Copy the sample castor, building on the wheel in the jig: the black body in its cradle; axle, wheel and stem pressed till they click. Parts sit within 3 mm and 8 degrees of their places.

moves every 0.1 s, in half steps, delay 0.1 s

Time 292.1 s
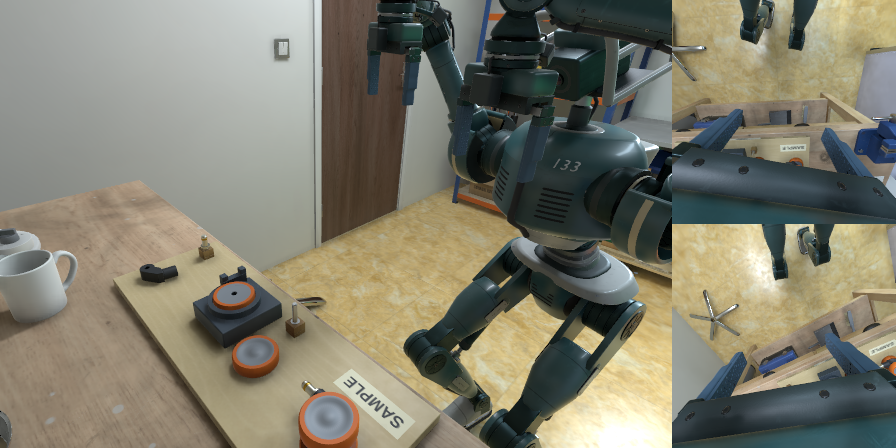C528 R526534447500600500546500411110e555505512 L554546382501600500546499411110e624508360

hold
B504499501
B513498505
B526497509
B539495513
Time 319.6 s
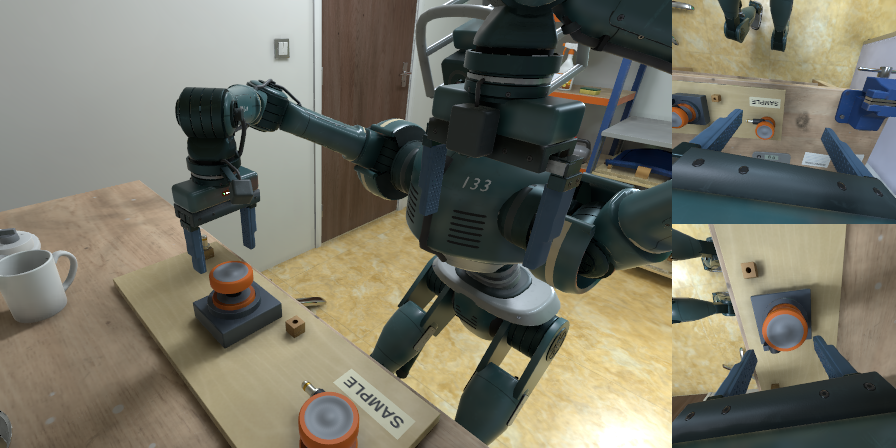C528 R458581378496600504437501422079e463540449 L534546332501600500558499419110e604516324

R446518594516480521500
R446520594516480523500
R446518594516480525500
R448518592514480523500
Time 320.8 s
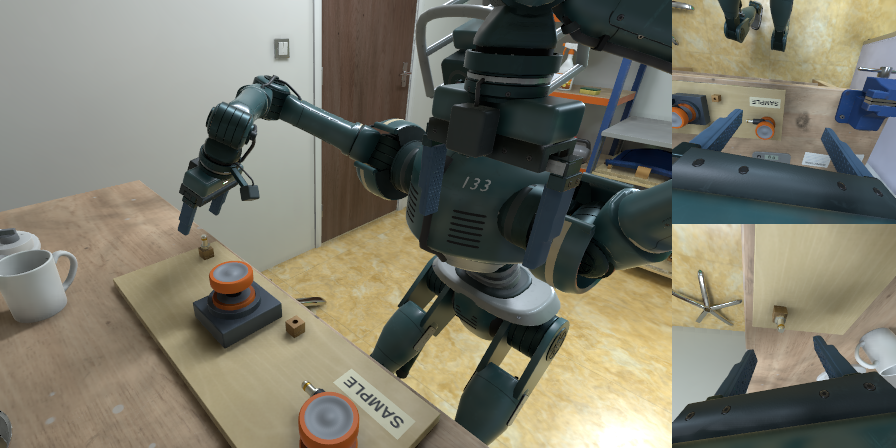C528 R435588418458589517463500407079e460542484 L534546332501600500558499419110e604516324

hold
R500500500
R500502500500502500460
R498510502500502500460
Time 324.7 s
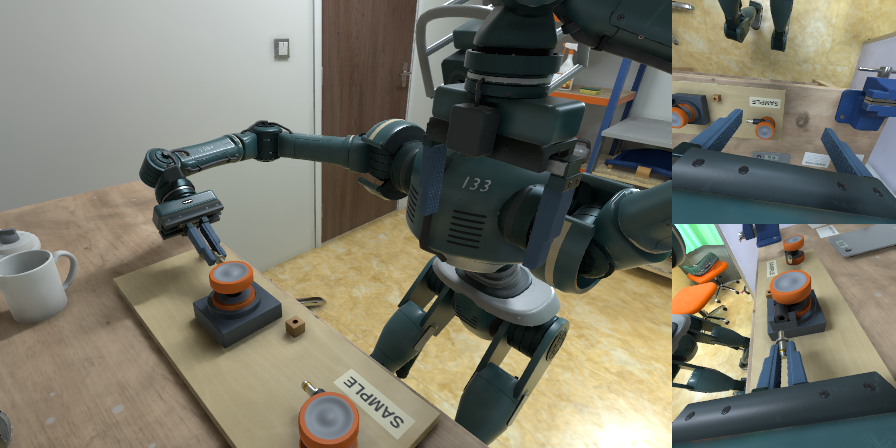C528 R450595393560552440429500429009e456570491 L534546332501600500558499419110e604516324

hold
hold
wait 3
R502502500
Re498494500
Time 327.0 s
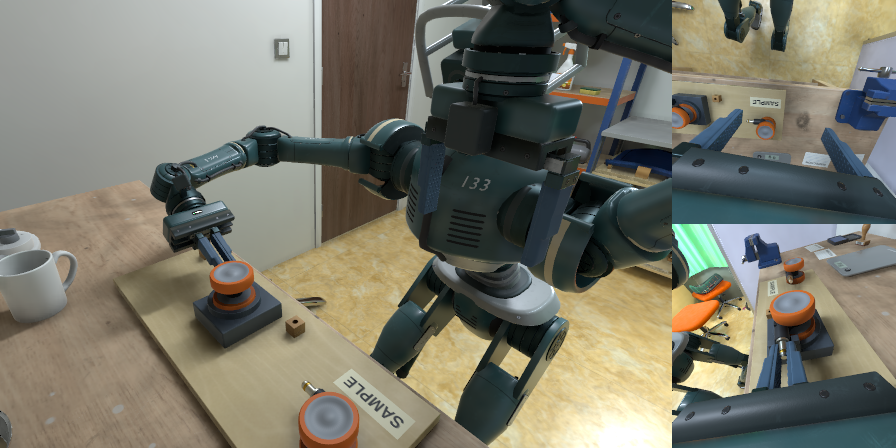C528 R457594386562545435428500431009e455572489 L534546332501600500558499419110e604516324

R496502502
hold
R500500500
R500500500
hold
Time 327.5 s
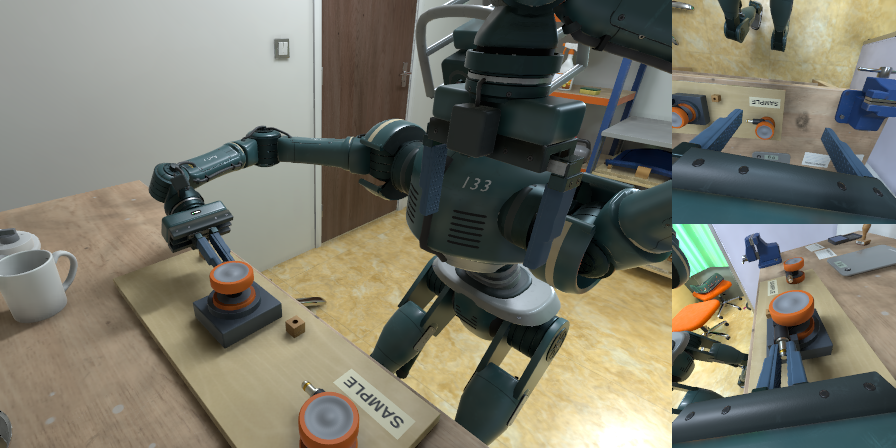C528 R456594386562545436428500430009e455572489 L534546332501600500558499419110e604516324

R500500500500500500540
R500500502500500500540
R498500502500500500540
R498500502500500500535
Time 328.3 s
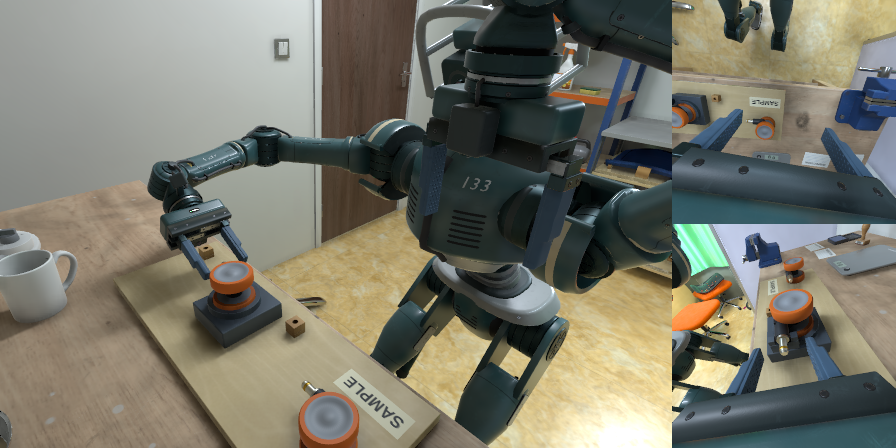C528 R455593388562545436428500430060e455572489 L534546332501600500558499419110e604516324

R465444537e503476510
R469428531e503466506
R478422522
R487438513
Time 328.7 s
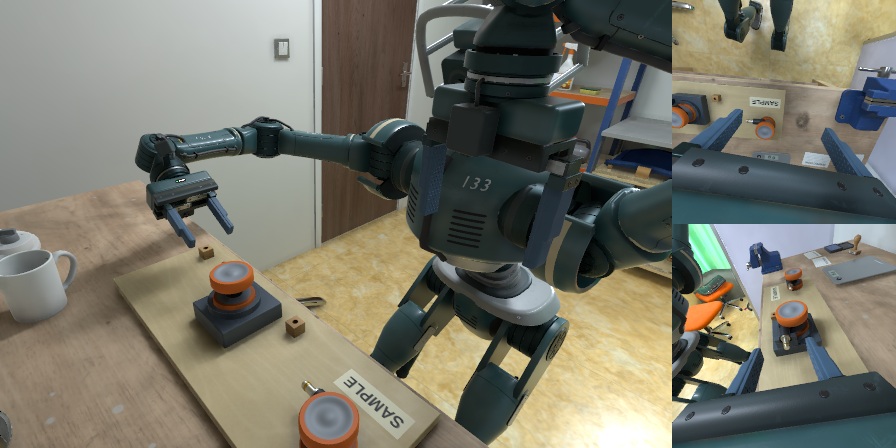C528 R448581395562545436428500430060e456568492 L534546332501600500558499419110e604516324

R493458507
R498482504
hold
hold
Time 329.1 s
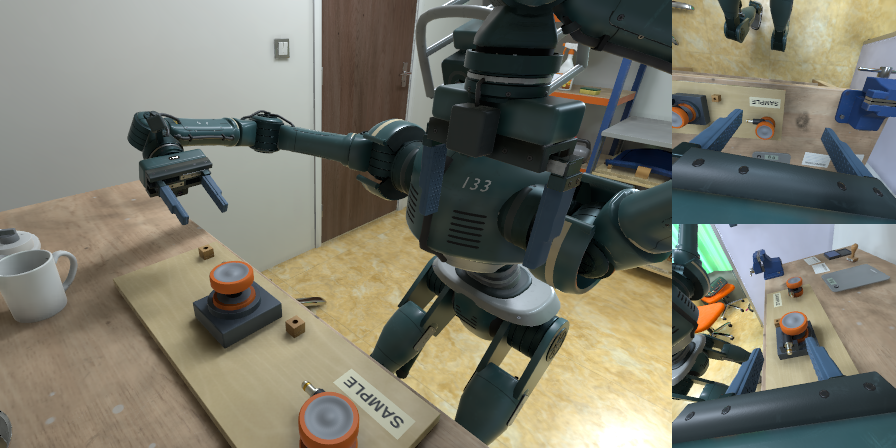C528 R447573396562545436428500430060e456564491 L534546332501600500558499419110e604516324

hold
hold
hold
hold
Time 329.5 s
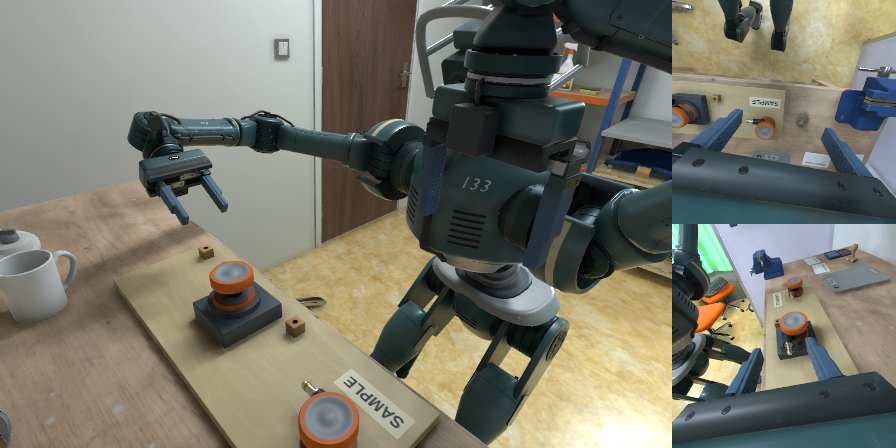C528 R447573396562545436428500430060e456564491 L534546332501600500558499419110e604516324

hold
hold
hold
hold
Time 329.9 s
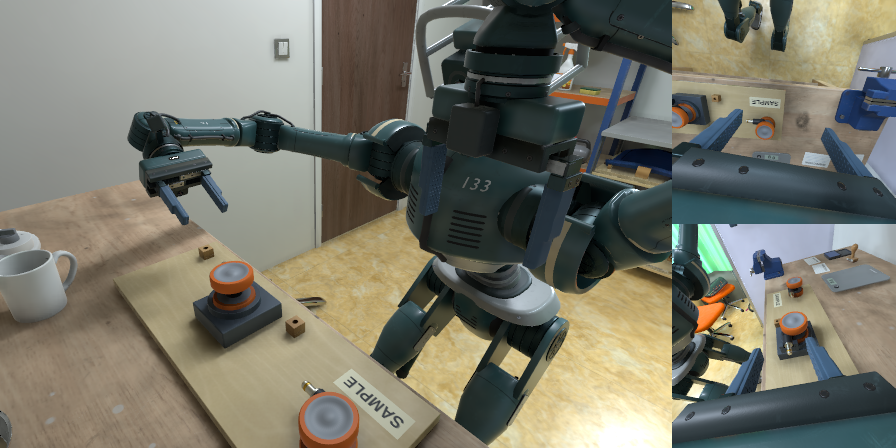C528 R447573396562545436428500430060e456564491 L534546332501600500558499419110e604516324

done
